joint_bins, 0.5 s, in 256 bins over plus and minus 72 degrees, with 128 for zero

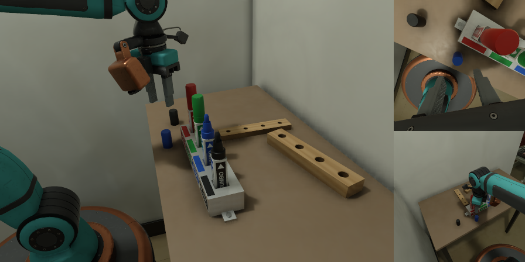R joints 6 -24 125 0 79 144, 406 -36 140, 0 -1 -100, 51 -86 0, 46. Camera 266 -667 402, 29 82 -49, 92 -38 -9

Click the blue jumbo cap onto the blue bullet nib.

128 129 135 128 120 129 106
